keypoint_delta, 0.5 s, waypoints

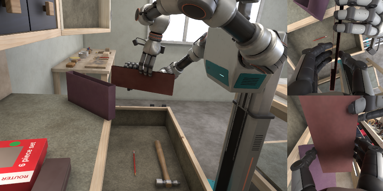R -51 263 951, -31 0 -95, 0 -100 0, 91, tips 0 -57 145, 23 52 147, 0 52 147, -23 52 147. L 30 218 916, -16 99 5, 31 0 95, 14, tips 0 16 144, 23 -15 146, 0 -15 146, -23 -15 146. Camera 1337, 2 35 94, 100 -6 0

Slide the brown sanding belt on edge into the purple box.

R500500508501504499500495499t500498500i500501500m500501500r500502500 L497500499496500488504500514t500477489i500513496m500513495r500513496
